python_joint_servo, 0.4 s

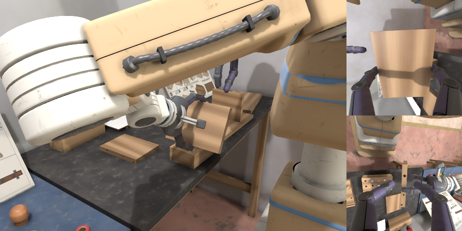R joints 108 12 -87 124 -63 6 118, 260 15 260, 0 42 -91, 0 91 42, 42, tips 0 -30 146, 0 29 147. L joints 66 55 -96 118 -21 13 54, 303 72 162, -1 -89 -45, 1 45 -89, 112, tips 0 66 146, 0 -63 147. Torso joints 522. Base. Camera -11 644 430, 52 -77 -36, -83 -56 0
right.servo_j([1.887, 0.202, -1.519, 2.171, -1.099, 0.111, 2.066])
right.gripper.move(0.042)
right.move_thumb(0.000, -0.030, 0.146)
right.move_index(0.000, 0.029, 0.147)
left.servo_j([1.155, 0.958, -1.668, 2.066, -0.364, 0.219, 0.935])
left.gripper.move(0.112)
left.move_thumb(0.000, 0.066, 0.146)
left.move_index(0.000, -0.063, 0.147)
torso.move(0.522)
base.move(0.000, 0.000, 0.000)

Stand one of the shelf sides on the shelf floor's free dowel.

right.servo_j([1.869, 0.188, -1.532, 2.168, -1.092, 0.083, 2.064])
left.servo_j([1.135, 0.961, -1.681, 2.062, -0.319, 0.239, 0.918])
left.gripper.move(0.097)
left.move_thumb(0.000, 0.049, 0.149)
left.move_index(0.000, -0.037, 0.149)
